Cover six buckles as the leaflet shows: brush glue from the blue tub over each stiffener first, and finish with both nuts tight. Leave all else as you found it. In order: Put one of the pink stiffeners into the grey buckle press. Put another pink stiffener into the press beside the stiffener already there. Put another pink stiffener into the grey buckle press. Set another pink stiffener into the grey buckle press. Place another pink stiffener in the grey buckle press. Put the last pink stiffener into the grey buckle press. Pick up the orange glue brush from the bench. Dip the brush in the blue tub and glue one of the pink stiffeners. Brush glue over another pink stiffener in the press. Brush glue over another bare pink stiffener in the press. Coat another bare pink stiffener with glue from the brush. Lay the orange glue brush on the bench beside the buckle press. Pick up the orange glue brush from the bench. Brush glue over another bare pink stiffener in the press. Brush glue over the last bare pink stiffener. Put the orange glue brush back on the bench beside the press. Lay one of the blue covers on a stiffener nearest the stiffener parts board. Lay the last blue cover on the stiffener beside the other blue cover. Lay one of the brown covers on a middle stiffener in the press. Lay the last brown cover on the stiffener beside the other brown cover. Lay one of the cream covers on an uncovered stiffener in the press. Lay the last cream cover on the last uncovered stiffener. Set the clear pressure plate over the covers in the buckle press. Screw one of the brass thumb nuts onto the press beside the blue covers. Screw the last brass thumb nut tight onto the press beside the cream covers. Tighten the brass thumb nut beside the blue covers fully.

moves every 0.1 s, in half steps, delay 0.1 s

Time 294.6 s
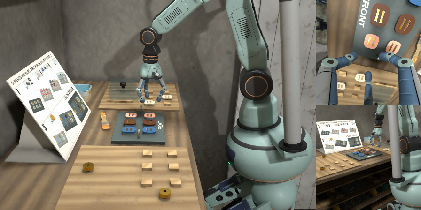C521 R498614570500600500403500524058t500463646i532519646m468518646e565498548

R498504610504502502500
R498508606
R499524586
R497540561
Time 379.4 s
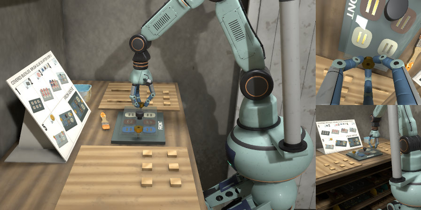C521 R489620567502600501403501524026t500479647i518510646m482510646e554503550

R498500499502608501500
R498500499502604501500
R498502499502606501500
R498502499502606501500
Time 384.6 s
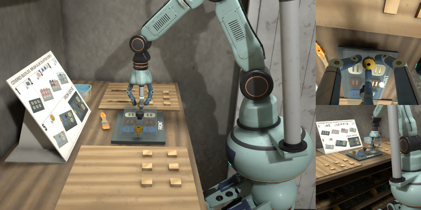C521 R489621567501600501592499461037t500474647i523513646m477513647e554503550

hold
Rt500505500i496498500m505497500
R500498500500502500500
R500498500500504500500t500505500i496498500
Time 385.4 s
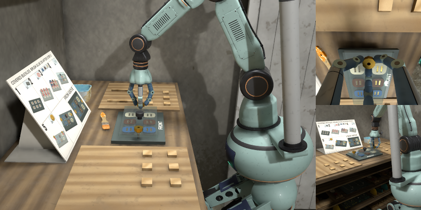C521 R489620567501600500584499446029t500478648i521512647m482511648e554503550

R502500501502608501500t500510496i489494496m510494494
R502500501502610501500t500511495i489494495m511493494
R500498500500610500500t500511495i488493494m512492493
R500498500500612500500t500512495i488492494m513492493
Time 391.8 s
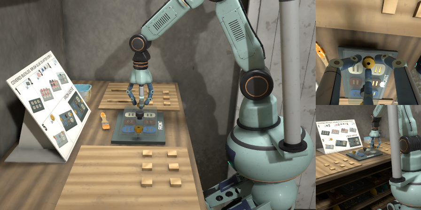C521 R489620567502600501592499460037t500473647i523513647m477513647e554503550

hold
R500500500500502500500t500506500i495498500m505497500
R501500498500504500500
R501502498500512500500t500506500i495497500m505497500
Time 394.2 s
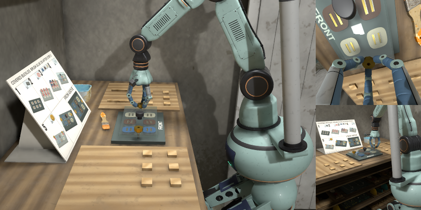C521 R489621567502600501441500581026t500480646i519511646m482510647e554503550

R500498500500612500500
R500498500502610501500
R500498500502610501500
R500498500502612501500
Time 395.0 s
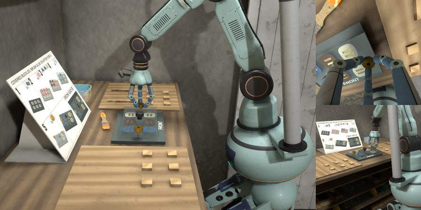C521 R489621567501600501587498549026t500480646i519511646m482510647e554503550

R500498500503602499500
R500498500500564500500i485494493
hold
R500498500500504500500t500507497i489497495m510494495
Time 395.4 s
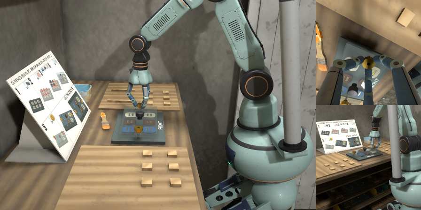C521 R489621567502600501600498492026t500480646i519511646m482510647e554503550

hold
hold
Ri489496496
hold
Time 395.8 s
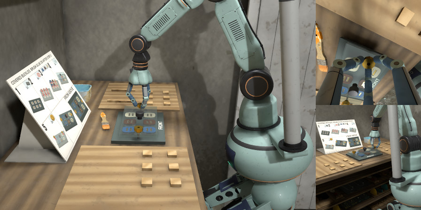C521 R489621567502600501600498491026t500480646i519511646m482510647e554503550

R503498499
R503496499
hold
Rt500509496i488495494m512494494
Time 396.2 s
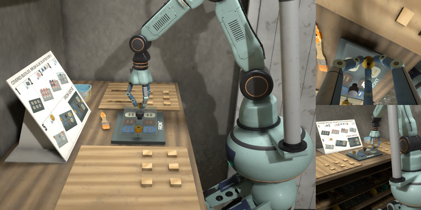C521 R489621567502600501600498491026t500479647i519511647m482510647e554503550

Rt500510496i486494494m514493494
Rt500511496i485494493m515492493
R501498498500498500500t500506498i492497497m508496497
R501498498500496500500t500499500i500501500m499500500
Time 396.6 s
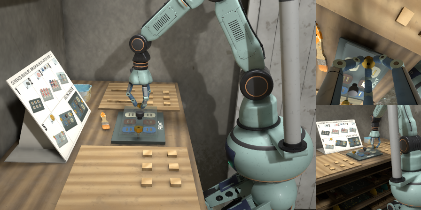C521 R489621567502600501600498492026t500480647i519511646m482510647e554503550

R500496500500472500500t500498500i502501500m498501500
R500498500498428499500t500496500i504502500m496502500
R500500500498398499500t500496500i504502500m497503500
R500500500498388499500i502501500
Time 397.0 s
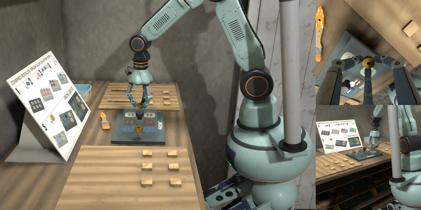C521 R489621567502600501596498528032t500476647i521513647m479511647e554503550

R500500500497386501500
R500500500497388501500
R502500501500388500500
R500500500500388500500
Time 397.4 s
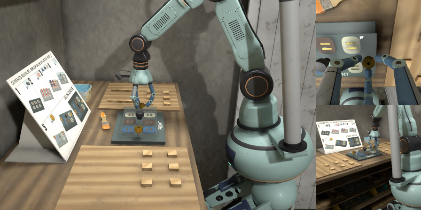C521 R489620567502600501543499590037t500474647i523513647m477513647e554503550

R500500500498388499500
R500500500498388499500
R500500500498388499500
R500500500498388499500
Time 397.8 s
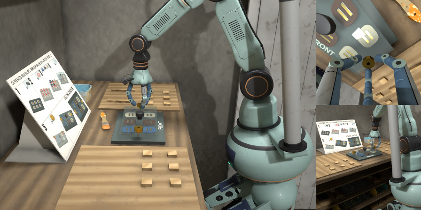C521 R489620567502600501460500592037t500474647i523513647m477513647e554503550

R500500500498386499500
R500500500498388499500
R500500500498388499500
R500500500497388501500
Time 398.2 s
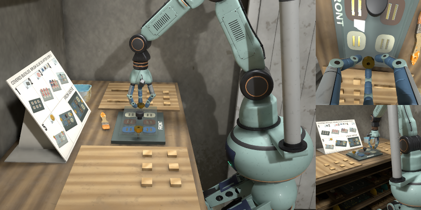C521 R489620567502600501405502530037t500474647i523513647m477513647e554503550

R500500500497390501500
R500500500500388500500
R500500500500386500500
R500500500498388499500
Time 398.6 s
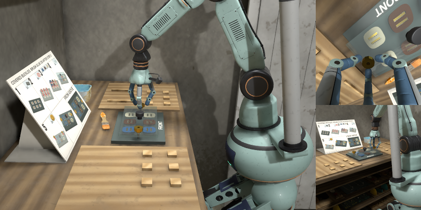C521 R489621567501600501414502449037t500474647i523513647m477513647e554503550

R500500500498386499500
R500500500500386500500
R500500500500390500500
R500500500498388499500
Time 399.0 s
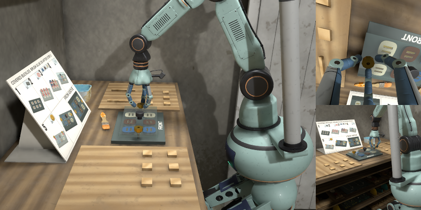C521 R489620567501600501482501402037t500474647i523513647m477513647e555503550

R500500500498386499500
R500500500498388499500
R500500500498388499500
R500500500497386501500
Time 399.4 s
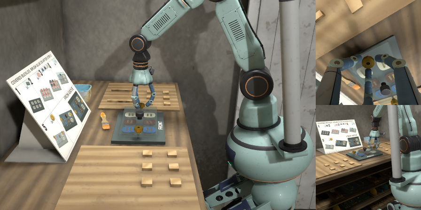C521 R489621567502600501562499421037t500474647i523513647m477513647e554503550

R500500500499414502500
R500500500500458500500
hold
R500500500
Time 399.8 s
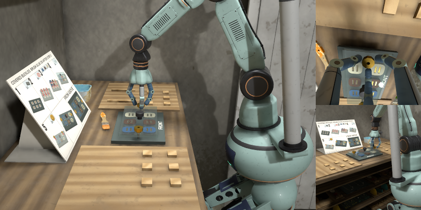C521 R489621567502600501592499462037t500474647i523513647m477513647e554503550

hold
Rt500506500i495497500m506497500
R500500500500502500500
R500502500500508500500t500506500
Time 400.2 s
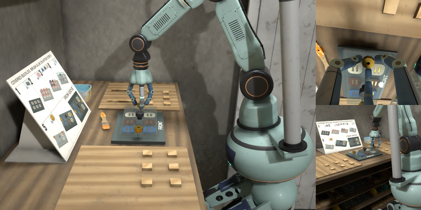C521 R489621567502600501592499461032t500476647i521512647m479512647e554503550

R500504500500516500500t500501499i495497500m506496499
R500502500500542500500t500505498i496497498m505496497
R500502500502578501500t500509496i490495495m510493495
R500502500502602501500t500514494i485493492m514491492
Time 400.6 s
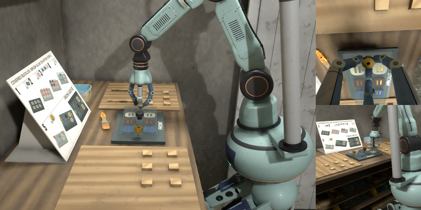C521 R489621567502600501580499440027t500478647i519510647m482511647e554503550

R500502500502610501500
R500500500503612499500m513490493
R500500500501610498500t500512495
R500500500500610500500
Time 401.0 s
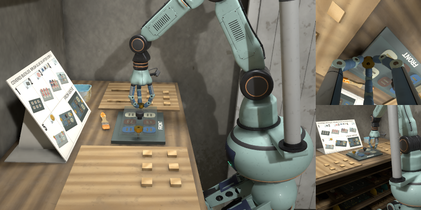C521 R489621567502600501510501401026t500479647i518510646m483511647e554503550

R500500500502612501500
R500500500502612501500
R500500500502610501500
R500500500500610500500
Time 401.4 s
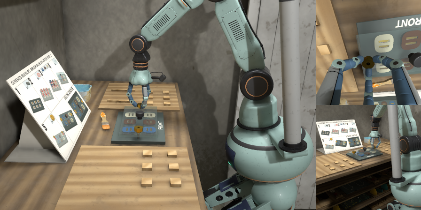C521 R489621567501600501433502426026t500479647i518510646m483511647e554503550

R500500500501610498500
R500500500501610498500m513489493
R501500498502612501500
R501500498502610501500
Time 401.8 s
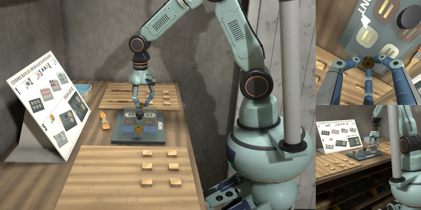C521 R489621567502600501400502501026t500479647i518510646m483511647e554503550

R500500500502610501500
R500500500500612500500
R500500500500612500500
R500500500503612499500
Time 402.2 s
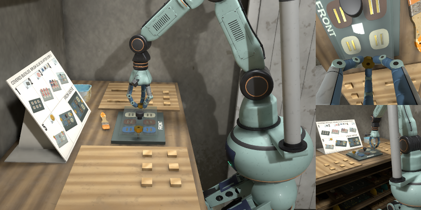C521 R489621567502600500433501574026t500479647i518510646m482511647e554503550

R501498498503612499500
R501498498502610501500i487494494m513488492
R500500500502610501500
R500500500502610501500
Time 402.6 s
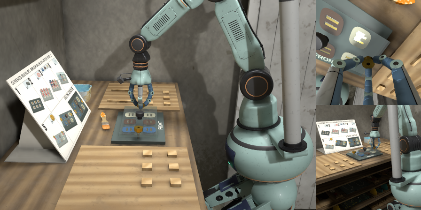C521 R489621567502600501511499599026t500479647i518511646m482511647e554503550

R500498500502610501500
R500498500502612501500
R500500500502610501500
R500498500502612501500
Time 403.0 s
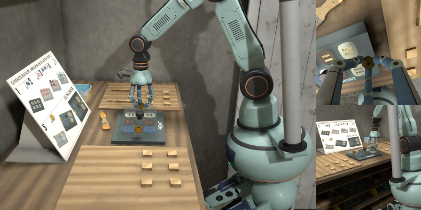C521 R489621567502600501581498558026t500479647i518511646m482510647e554503550

R500498500502610501500
R500500500500586500500
R500498500500542500500
hold
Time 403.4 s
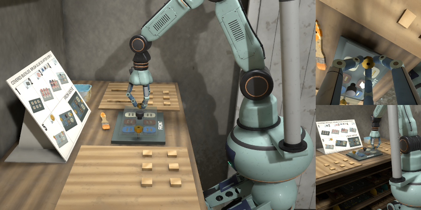C521 R489621567501600500600499493026t500479647i518511646m482510647e554503550

hold
R500498500500498500500t500509497i490495496m510491495
R500498500500488500500t500503499i497498499m504497499
R500498500500450500500t500499500i501500500m499501500
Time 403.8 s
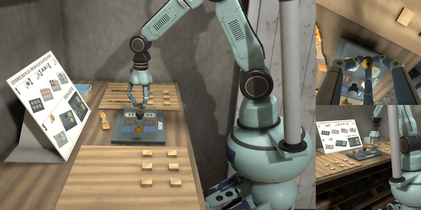C521 R489621567501600500600499493026t500478647i518511646m482510647e554503550

R500500500500410500500t500497500i503501500m497502500
R500500500500390500500t500496499i504502499m496503499
R500500500498386499500
R500500500498386499500t500498500i502501500m497502500
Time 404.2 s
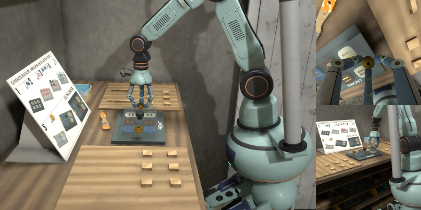C521 R489621567501600501582498557033t500475647i521513646m479512647e554503550

R500500500497388501500
R500500500499386502500i501500501
R500500500500388500500
R500500500498388499500
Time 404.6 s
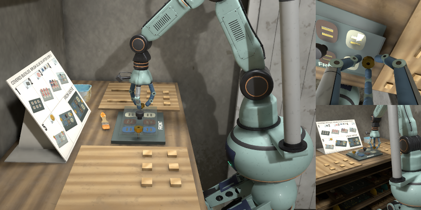C521 R489621567501600501511499599037t500473647i522513647m476513647e554503550

R500500500498386499500
R500500500500386500500
R500500500500386500500
R500500500498386499500
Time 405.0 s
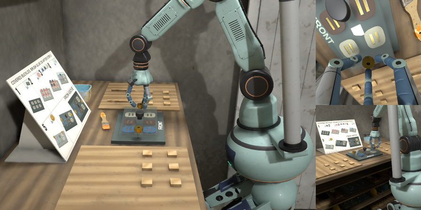C521 R489621567501600501432500573037t500473647i523513647m476514647e554503550

R500500500498388499500
R500500500497386501500
R500500500497386501500
R500500500500386500500
